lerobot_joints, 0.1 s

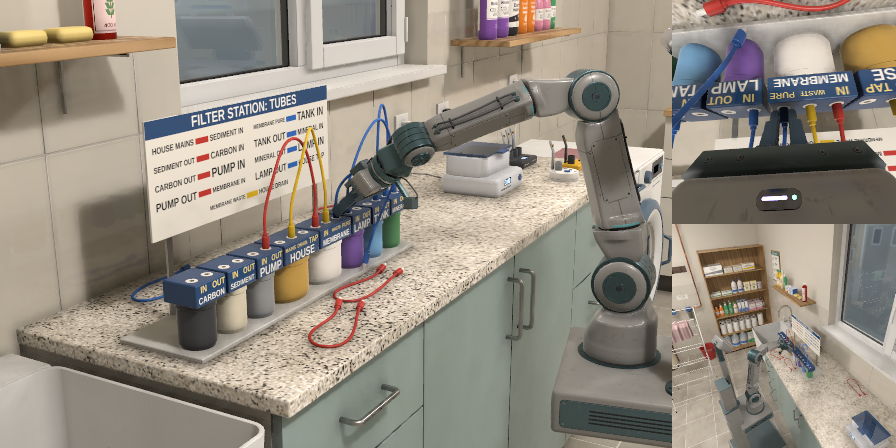R joints 6 8 29 103 -51 37 66, 624 114 1057, 73 -15 -66, 20 98 0, 13. Torso joints 369. Base. Camera 5 1840 1523, 33 -91 -26, -94 -34 -2
{"j1.pos": 5.7, "j2.pos": 8.0, "j3.pos": 28.7, "j4.pos": 103.2, "j5.pos": -50.8, "j6.pos": 37.0, "j7.pos": 65.6, "grip.pos": 11, "t1.pos": 368.7, "forward.pos": 0.0, "left.pos": 0.0, "turn_left.pos": 0.0}

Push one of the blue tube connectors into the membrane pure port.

{"j1.pos": 5.6, "j2.pos": 7.9, "j3.pos": 28.6, "j4.pos": 103.3, "j5.pos": -51.1, "j6.pos": 36.8, "j7.pos": 65.9, "grip.pos": 0, "t1.pos": 368.9, "forward.pos": 0.0, "left.pos": 0.0, "turn_left.pos": 0.0}
